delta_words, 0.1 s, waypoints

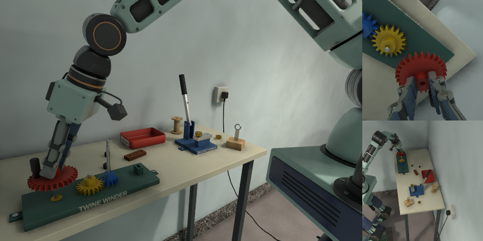R -250 217 388, -40 92 -2, 4 -1 -100, 22. Camera 316, 1 27 96, 100 -5 0

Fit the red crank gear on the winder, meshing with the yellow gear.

R down 3 tipaway 0 close 10
